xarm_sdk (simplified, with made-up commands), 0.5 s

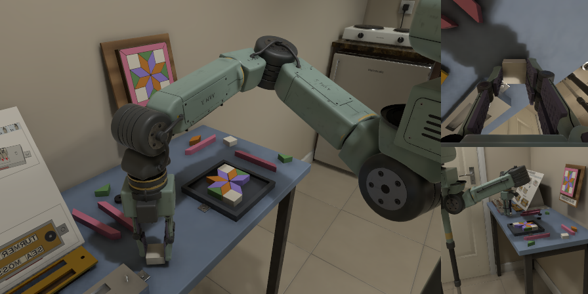R 479 342 40, 0 0 -100, -50 -86 0, 34. Base. Camera 71 487 486, 71 -51 -48, -58 -82 2
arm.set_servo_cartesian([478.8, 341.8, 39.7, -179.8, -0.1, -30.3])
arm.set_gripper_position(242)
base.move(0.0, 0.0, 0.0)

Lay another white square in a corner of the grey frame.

arm.set_servo_cartesian([528.7, 271.0, 72.5, -180.0, 0.1, -46.0])
arm.set_gripper_position(187)
base.move(0.1, -0.1, 0.0)
